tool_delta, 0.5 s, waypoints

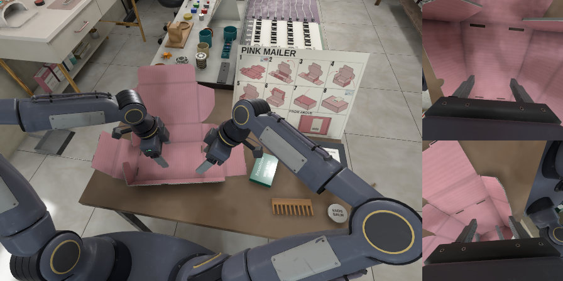R -37 578 332, -53 85 -5, -24 -20 -95, 72. L -168 624 388, 20 98 0, -3 0 100, 80. Base. Camera 677, -2 82 57, 100 3 0

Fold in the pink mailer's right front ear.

R567499516505507461508 L511500546500500499500 B500500500
